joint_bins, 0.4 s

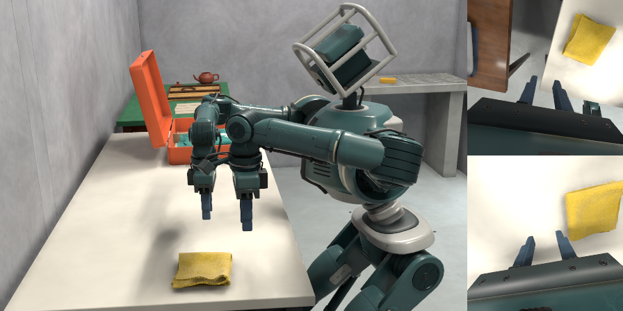R joints 102 7 -92 84 -78 91 -87, 440 41 113, 0 0 -100, 28 96 -1, 43. L joints 138 61 -121 107 -66 96 32, 403 310 197, 1 0 -100, -16 -99 0, 32. Torso joints 254. Base. Camera 662 1347 688, -21 -93 -31, -97 23 -3

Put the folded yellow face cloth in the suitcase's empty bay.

118 88 123 78 121 123 117 99 146 147 134 146 134 148 145 78 128 128 128 128
